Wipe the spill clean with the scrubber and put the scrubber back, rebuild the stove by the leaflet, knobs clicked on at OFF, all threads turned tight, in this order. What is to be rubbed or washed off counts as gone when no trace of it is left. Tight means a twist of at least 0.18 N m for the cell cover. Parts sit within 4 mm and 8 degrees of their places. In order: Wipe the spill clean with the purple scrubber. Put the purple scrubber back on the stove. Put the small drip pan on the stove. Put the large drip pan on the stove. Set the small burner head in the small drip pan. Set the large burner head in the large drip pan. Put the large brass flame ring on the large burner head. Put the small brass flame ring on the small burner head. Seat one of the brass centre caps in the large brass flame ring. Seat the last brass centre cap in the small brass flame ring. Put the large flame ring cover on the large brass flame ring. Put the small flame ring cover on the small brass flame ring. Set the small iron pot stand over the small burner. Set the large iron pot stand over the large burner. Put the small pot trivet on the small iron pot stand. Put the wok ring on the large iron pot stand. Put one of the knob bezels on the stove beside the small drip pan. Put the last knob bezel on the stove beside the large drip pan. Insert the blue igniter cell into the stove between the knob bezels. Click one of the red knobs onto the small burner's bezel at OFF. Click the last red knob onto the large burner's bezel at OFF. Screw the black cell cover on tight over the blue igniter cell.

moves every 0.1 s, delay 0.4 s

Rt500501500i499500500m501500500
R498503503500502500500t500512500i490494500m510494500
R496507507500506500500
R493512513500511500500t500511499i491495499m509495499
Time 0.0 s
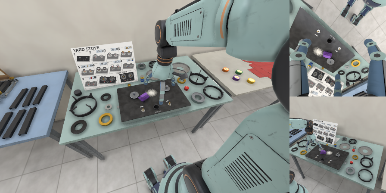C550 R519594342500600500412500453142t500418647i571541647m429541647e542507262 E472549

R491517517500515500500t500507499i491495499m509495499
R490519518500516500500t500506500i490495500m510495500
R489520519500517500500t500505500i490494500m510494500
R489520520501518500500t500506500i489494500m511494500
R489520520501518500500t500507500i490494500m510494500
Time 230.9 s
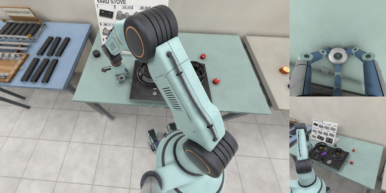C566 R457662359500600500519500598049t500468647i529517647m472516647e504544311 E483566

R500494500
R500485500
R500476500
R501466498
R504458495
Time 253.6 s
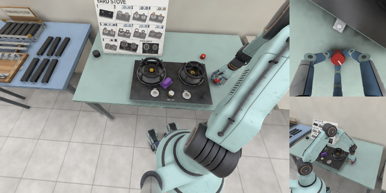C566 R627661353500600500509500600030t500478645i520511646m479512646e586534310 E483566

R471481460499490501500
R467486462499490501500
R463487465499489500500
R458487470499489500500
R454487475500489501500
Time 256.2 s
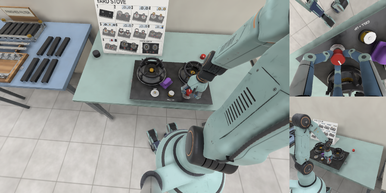C566 R566642320496600501454498589029t500479645i520511646m479512646e551506277 E483566

R500506500
R500505500
R500505500
R500506500
R500506500
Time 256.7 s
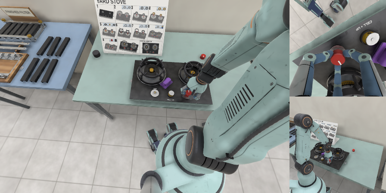C566 R566645320496600502454497589030t500479645i520512646m479512646e552507280 E483566

R500504500
R500500500
hold
hold
hold
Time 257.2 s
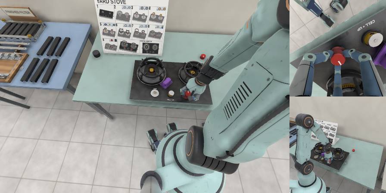C566 R566648320496600502454497589029t500479645i520512646m479512646e553508282 E483566

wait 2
R500501500t500532480i459478465m541477465
R500503500t500536475i456476458m544475458
R500506500m544475457
R500509500i456476458
R500512500500500501500t500536475i457474458m544474459
R500514501
R500516501
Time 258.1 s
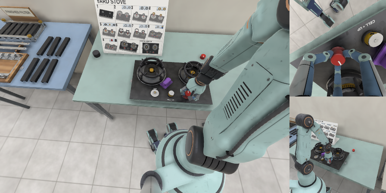C566 R566648320496600502454497589029t500479645i519512645m479512645e553508283 E483566

R499517502
R499517502i456476459m543474461
R499514502
R499508502
R499502502
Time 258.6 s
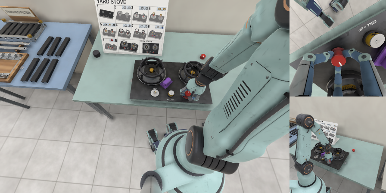C566 R566649321496600503454496589027t500481643i520510645m480513644e553508284 E483566

R499499502
R500497502
R500497502
R500497501500499500500
hold
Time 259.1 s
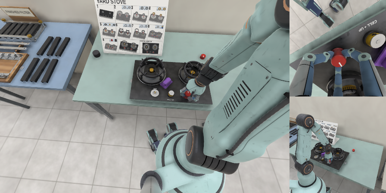C566 R566649320496600502454496589027t500481643i520508644m480514644e553508284 E483566

hold
R500500500500500500500
hold
hold
hold
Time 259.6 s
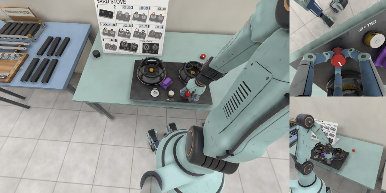C566 R566649320496600502454497589028t500480644i520508645m480513644e553508283 E483566

Rt500531480i460480467m539476468
Rt500514494i480490490m519488491
Rt500499500i500500501m500500501
Rt500497500i502501500m498501500
Rt500496500i503502500m497502500
Rt500489501i509507500m491505500
Rt500488502i511509500m489505501
Ri507507501m493503501
Rm498500501
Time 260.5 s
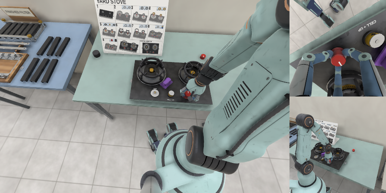C566 R566648320496600502454496589033t500477644i522509646m477514645e553508283 E483566

hold
R500499500t500499500
R500489500
R500476501
R504465503500498500500
R509458506500497500500
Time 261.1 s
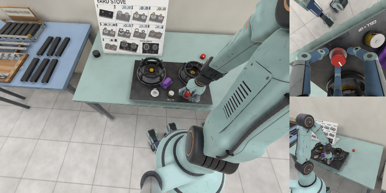C566 R566648320496600502454497589055t500465646i532518647m469518647e553508283 E483566

R522464512500496500500
R535475518500495499500
R543487523499495499500
R545495525499495499500
R546501525500495499500
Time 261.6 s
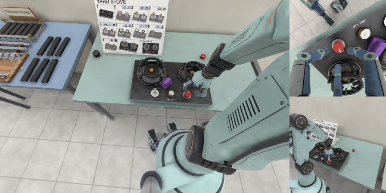C566 R569632322496600502451496587056t500464646i532518647m469518647e549504270 E483566

R545505524500495499500
R543508527500494499500
R540510531501494499500
R536511535501495499500
R531512539500495498500
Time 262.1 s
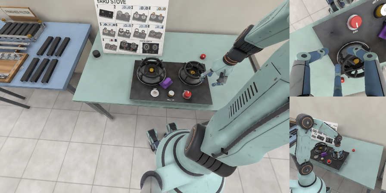C566 R593627335496600501443497582056t500464646i532518647m469518647e556506279 E483566

R526512543500495498500
R521512546501495499500
R516512548501495499500
R512511549501495499500
R507511550501495499500
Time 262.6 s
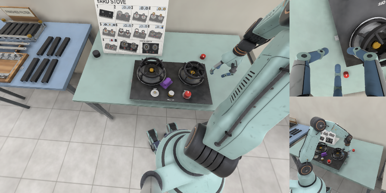C566 R612633354497600500434498575056t500464646i532518647m469518647e571517296 E483566

R504511551501495499500
R499511552500495499500
R494511551501495499500
R492513549501495499500
R492516546501495499500
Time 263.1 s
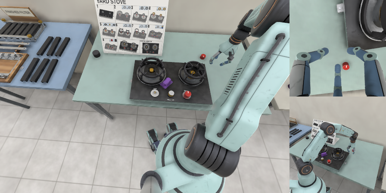C566 R620639380498600500427499569056t500464646i532518647m469518647e580534313 E483566

R494519537501496499500
R495521527501496500500
R498519515
R499516506501499500500
R500509502
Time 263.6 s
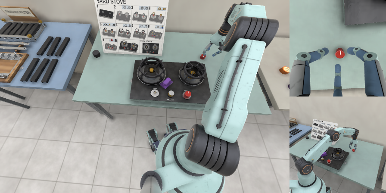C566 R616646406500600499421500561056t500464646i532518647m469518647e582558328 E483566

hold
hold
hold
hold
R500504499
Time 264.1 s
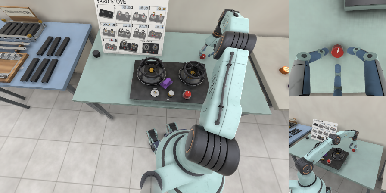C566 R615654412500600500419500559056t500464646i532518647m469518647e583573333 E483566

R500508498
R500513498
R500514500
R500511500
R500506500
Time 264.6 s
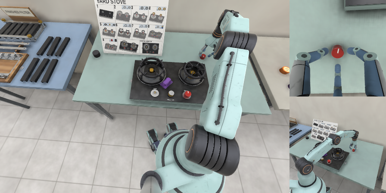C566 R615656412500600500419500559056t500464646i532518647m469518647e583573333 E483566

hold
R500501500
hold
hold
Rt500505500i494497500m505497500
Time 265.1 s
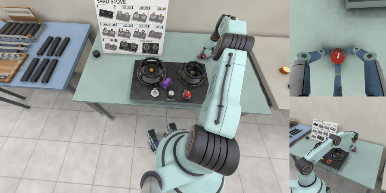C566 R615661411500600500419500559056t500464646i532518647m469518647e584575334 E483566

Rt500511500i489494500m510494500
Rt500511500i489494500m510494500
Rt500511500i489494500m511494500
Rt500502500i496498499m503498499
Rt500510495i485491492m515491492
Rt500520489i474485483m526485483
Rt500526486i469482478m531482479
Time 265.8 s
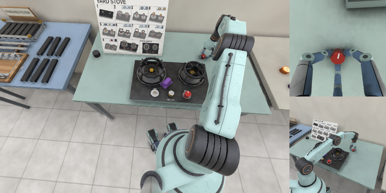C566 R615661411500600500419500559036t500474646i522513647m478513647e584575334 E483566

R500498500t500524487
R499490500500503500500t500523488i470483480m529483481
R496481499500506500500
R487477498500511500500
R478477497500516500500
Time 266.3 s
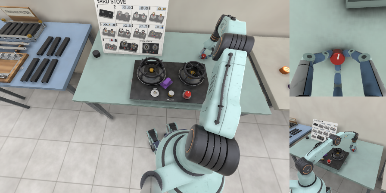C566 R615661411500600500419500559030t500477645i520511646m480512645e584575334 E483566

R472481497500518500500
R468485496499518500500
R467488495499519500500
R466490495500519500500
R466491494500519500500
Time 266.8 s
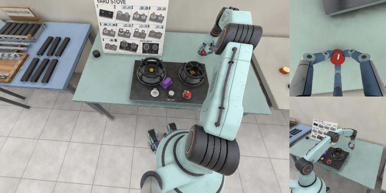C566 R609651410500600500433500574030t500477645i520511646m480512645e580565332 E483566

R467491492500518500500
R467491491500518500500
R467491490500519501500
R467491489500519501500
R468491488500519500500
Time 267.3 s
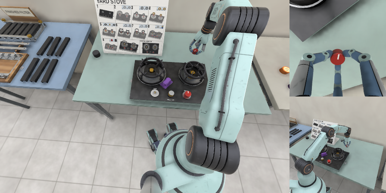C566 R590645407500600500463500593030t500477645i520511646m480512645e569552329 E483566

R469490487500519500500
R469490486499518500500
R470490484499518501500
R470491483500519501500
R471490482500519500500
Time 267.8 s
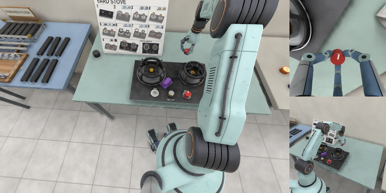C566 R572640401500600501498499600030t500477645i520511646m480512645e560541324 E483566

R472490481500518500500
R473490480500518500500
R474490479500519500500
R475490478499519501500
R477491479499517501500i471483480m528482480
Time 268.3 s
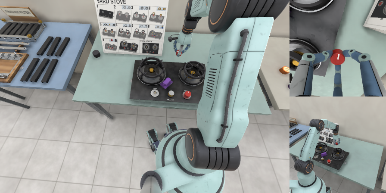C566 R556634392500600500533500594030t500477645i520511646m480512645e552531316 E483566

R486495486500510500500
R496498495
hold
R500500501499500501500
hold
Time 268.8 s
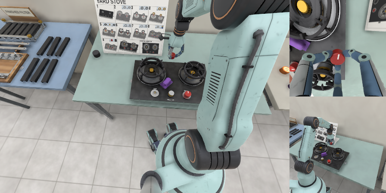C566 R543629380500600500562500579030t500477645i520511646m480512645e546522306 E483566

R500500500500500500500
hold
R499499498500501500500
R491496489500508500500
R482493479500515500500
R478490473500518500500
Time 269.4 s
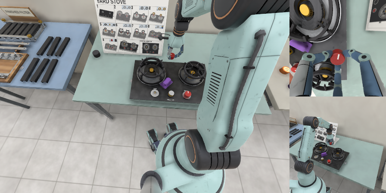C566 R542629380500600500563500578030t500477645i520511646m480511645e546521305 E483566

R479490473500519500500
R481490472500519500500
R483491471500518500500
R484491469499519500500
R486492469499519500500
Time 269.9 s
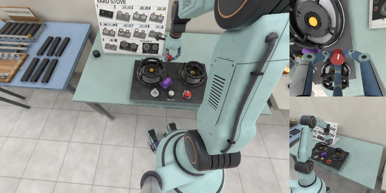C566 R536626372500600500576500565030t500477645i520511646m480511645e544517299 E483566

R488493468500519500500
R488493467500519500500
R488495467499518501500
R488497467499518501500
R488499467500519500500
